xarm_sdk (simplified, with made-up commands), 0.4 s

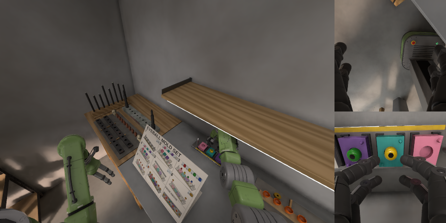R 652 -280 76, 0 0 -100, 66 75 0, 30, tips 18 -23 147, 18 23 147, -18 22 146, -18 -22 146. L 370 380 137, 0 0 -100, 0 -100 0, 126, tips 18 74 147, 18 -74 147, -18 -74 147, -18 74 147. Base. Camera 121 7 751, 80 6 -59, 7 -100 0
right.set_servo_cartesian([651.5, -279.6, 75.8, 180.0, 0.2, 138.4])
right.set_gripper_position(199)
right.move_thumb(18.3, -22.6, 146.7)
right.move_index(18.4, 23.0, 146.9)
right.move_middle(-18.4, 22.2, 146.1)
right.move_ring(-18.4, -22.2, 146.2)
left.set_servo_cartesian([369.5, 379.8, 137.0, 180.0, 0.0, 0.0])
left.set_gripper_position(850)
left.move_thumb(18.4, 74.0, 146.6)
left.move_index(18.4, -74.1, 146.5)
left.move_middle(-18.4, -74.1, 146.5)
left.move_ring(-18.4, 74.1, 146.5)
base.move(0.0, 0.0, 0.0)

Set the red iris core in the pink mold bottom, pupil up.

right.set_servo_cartesian([578.6, -302.6, 75.7, 180.8, -0.7, 146.2])
right.set_gripper_position(207)
right.move_thumb(18.3, -23.1, 146.7)
right.move_index(18.4, 22.4, 146.9)
right.move_middle(-18.4, 23.2, 147.1)
right.move_ring(-18.4, -22.7, 146.7)
left.set_servo_cartesian([369.2, 379.8, 137.1, 180.0, 0.1, 0.0])
base.move(-0.1, 0.0, 0.0)
